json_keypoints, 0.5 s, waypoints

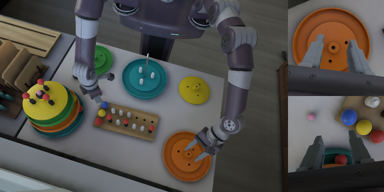R 496 -245 96, -3 3 -100, 79 61 0, 48. L 681 220 111, 39 -33 -86, -65 -76 0, 46. Base. Camera 837 -24 887, -44 0 -90, -16 98 8
{"right": {"points": [498.9, -248.6, 215.8, 469.2, -266.1, 96.0, 522.5, -224.6, 95.7]}, "left": {"points": [634.4, 260.0, 214.1, 659.6, 195.1, 111.0, 702.4, 244.8, 111.0]}, "base": [0.0, 0.0, 0.000]}

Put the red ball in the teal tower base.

{"right": {"points": [574.1, -213.4, 206.0, 566.8, -251.4, 87.5, 609.1, -198.8, 87.3]}, "left": {"points": [634.6, 260.1, 213.9, 659.6, 195.2, 110.8, 702.4, 244.8, 110.7]}, "base": [-0.2, 0.3, 0.000]}
